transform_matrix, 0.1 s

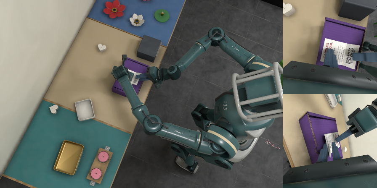R 566 108 84, 71 46 -53, 53 14 84, 14. L 642 137 76, 11 -37 -92, -97 -26 -1, 0. Base. Camera 271 695 1618, 14 -32 -94, -80 -59 8
right matrix: -0.461 0.527 0.714 0.566 0.877 0.145 0.459 0.108 0.139 0.837 -0.529 0.084; gripper: 0.014
left matrix: 0.234 -0.966 0.112 0.642 -0.890 -0.260 -0.374 0.137 0.391 -0.012 -0.920 0.076; gripper: 0.000
base: 0.000 0.000 0.000

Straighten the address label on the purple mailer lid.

right matrix: -0.460 0.528 0.714 0.552 0.877 0.145 0.458 0.103 0.139 0.837 -0.530 0.090
left matrix: 0.233 -0.966 0.111 0.642 -0.890 -0.258 -0.376 0.135 0.392 -0.011 -0.920 0.071
